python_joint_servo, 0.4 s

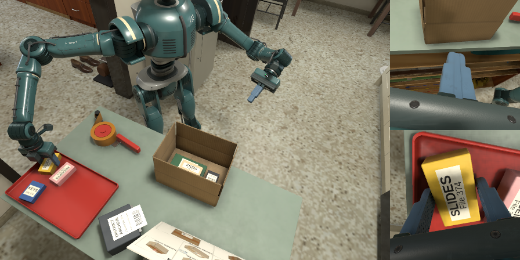R joints 86 117 -114 83 97 -62 6, 132 -687 30, 2 1 -100, 68 73 2, 54. L joints 51 34 -35 97 -85 75 -39, 508 68 247, 10 -84 -54, -99 -12 0, 0. Torso joints 476. Base. Camera 858 -570 893, -45 43 -79, 64 77 6
right.servo_j([1.493, 2.045, -1.984, 1.444, 1.693, -1.087, 0.110])
right.gripper.move(0.054)
left.servo_j([0.893, 0.591, -0.606, 1.684, -1.477, 1.318, -0.687])
left.gripper.move(0.000)
torso.move(0.476)
base.move(0.000, 0.000, 0.000)

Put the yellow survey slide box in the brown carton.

right.servo_j([1.493, 2.047, -1.986, 1.447, 1.692, -1.082, 0.112])
right.gripper.move(0.038)
